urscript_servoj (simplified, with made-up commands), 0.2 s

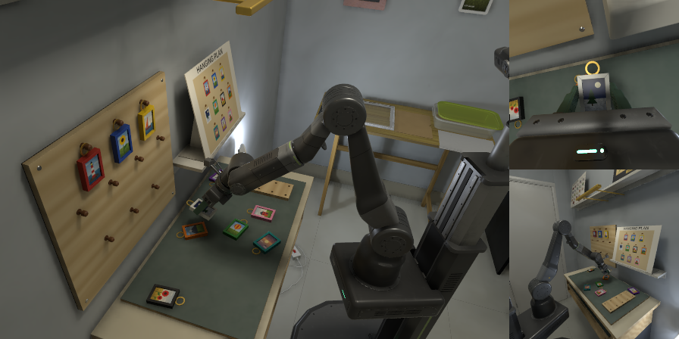R joints 12 36 93 -5 16 21, 626 -195 113, 56 -14 -82, -44 -89 -14, 57. Torso joints 419. Base. Camera 574 741 953, -10 -80 -59, -100 8 6
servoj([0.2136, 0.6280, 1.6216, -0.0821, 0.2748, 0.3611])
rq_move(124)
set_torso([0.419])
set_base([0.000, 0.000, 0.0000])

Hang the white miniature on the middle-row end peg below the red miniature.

servoj([0.1649, 0.5828, 1.6539, 0.0278, 0.1566, 0.2266])
rq_move(146)
